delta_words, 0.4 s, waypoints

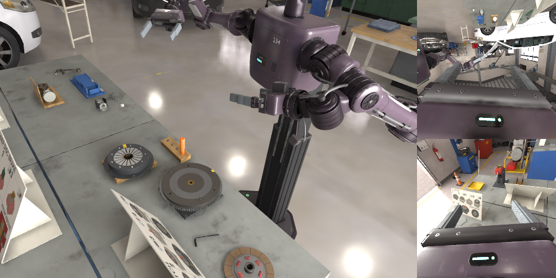R -166 354 1063, -33 38 -86, -91 9 39, 110. L 129 372 686, -66 25 71, -75 -19 -64, 110. Base. Camera 951, 3 61 79, 100 -5 0

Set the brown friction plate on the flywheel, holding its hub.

R left 2 down 1 away 1 tipaway 0 L left 2 tipaway 0 B551423624
